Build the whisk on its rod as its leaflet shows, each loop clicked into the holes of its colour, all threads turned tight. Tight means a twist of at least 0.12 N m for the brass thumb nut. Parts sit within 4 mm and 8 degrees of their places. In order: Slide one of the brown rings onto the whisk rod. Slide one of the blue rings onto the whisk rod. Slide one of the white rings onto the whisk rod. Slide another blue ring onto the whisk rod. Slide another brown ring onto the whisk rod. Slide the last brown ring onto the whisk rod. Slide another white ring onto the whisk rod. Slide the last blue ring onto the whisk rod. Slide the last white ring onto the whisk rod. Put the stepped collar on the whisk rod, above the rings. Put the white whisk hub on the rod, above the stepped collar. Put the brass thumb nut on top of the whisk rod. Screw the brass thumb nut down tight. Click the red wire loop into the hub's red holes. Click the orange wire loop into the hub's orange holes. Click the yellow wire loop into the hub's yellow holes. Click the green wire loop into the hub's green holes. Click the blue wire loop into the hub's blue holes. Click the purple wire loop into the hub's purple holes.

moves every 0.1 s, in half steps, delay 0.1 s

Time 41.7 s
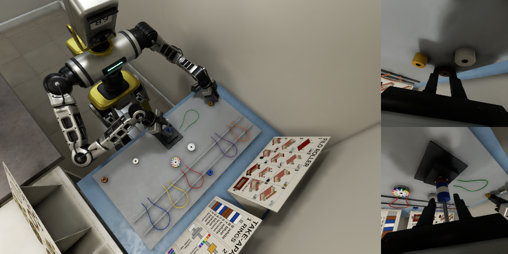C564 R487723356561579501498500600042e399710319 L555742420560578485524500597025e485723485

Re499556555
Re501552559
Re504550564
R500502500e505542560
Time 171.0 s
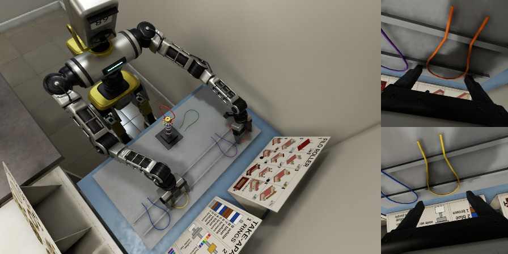C564 R501732274535587465571500571098e421703328 L589742357535586464570500571098e520690429

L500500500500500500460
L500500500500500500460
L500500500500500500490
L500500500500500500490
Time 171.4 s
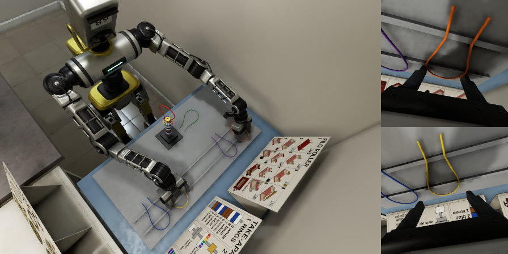C564 R501732274535587465571500571098e421703328 L589742357535586464570500571078e520690429

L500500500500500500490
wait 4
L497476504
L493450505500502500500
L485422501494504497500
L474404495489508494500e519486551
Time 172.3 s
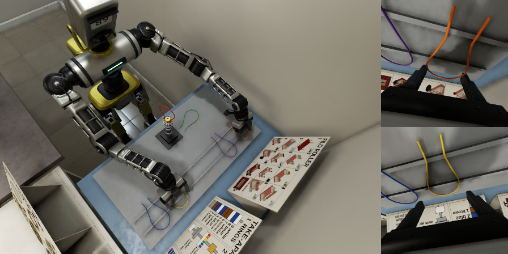C564 R501732274535587465571500571098e421703328 L587732358536585462572501570078e522689435

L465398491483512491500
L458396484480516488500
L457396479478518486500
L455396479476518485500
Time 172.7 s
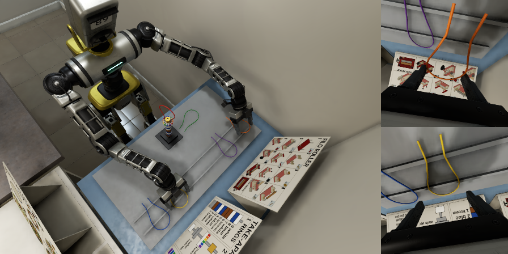C564 R501732274535587465571500571098e421703328 L578709355539575447579503561072e525687445

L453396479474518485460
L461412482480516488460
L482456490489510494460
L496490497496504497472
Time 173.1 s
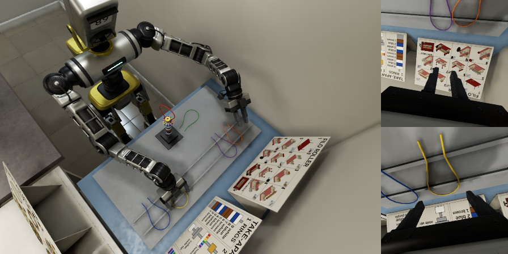C564 R501732274535587465571500571098e421703328 L571691351538563433585504552014e525686450

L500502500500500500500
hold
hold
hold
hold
